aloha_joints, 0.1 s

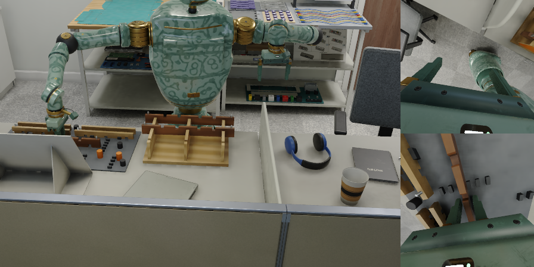R joints 105 83 -117 82 -108 78 -101, 420 -586 32, -1 0 -100, 97 -22 -1, 26. L joints 77 81 -45 140 153 -134 109, 333 326 234, 0 0 -100, 0 -100 0, 110. Torso joints 239. Base. Camera 2011 -216 1007, -84 11 -52, 13 99 1
[1.344, 1.420, -0.779, 2.438, 2.675, -2.343, 1.897, 1.00, 1.825, 1.453, -2.036, 1.435, -1.890, 1.370, -1.767, 0.23, 0.239, 0.000, 0.000, 0.000]

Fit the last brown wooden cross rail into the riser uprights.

[1.344, 1.420, -0.779, 2.438, 2.675, -2.343, 1.897, 1.00, 1.826, 1.453, -2.036, 1.434, -1.890, 1.373, -1.769, 0.00, 0.239, 0.000, 0.000, 0.000]
